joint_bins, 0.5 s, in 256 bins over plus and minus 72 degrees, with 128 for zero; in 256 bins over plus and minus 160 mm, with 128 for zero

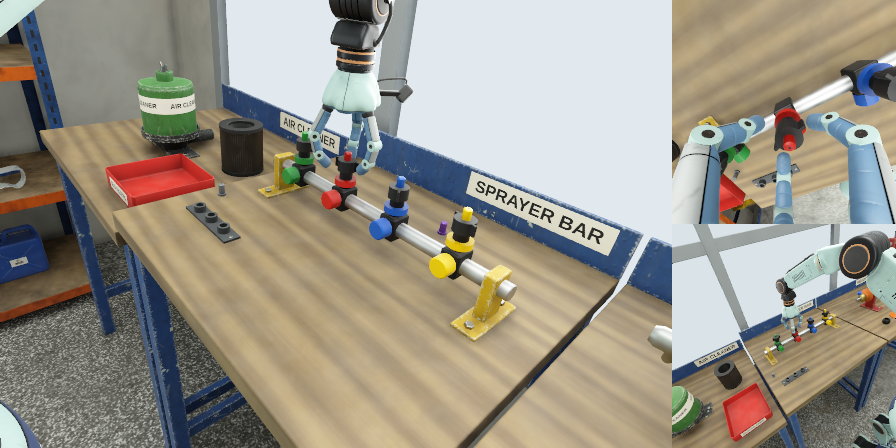R joints -11 39 69 -2 64 163, 590 119 130, 0 0 -100, -88 -48 0, 54, tips 0 -33 146, 33 18 146, -29 17 146. Torso joints 274. Base. Camera 94 -353 395, 62 60 -50, 73 -68 8

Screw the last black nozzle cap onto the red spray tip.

128 129 127 128 129 27 91 128 128 128 128 128 128 128 128 129 128 128 128 128
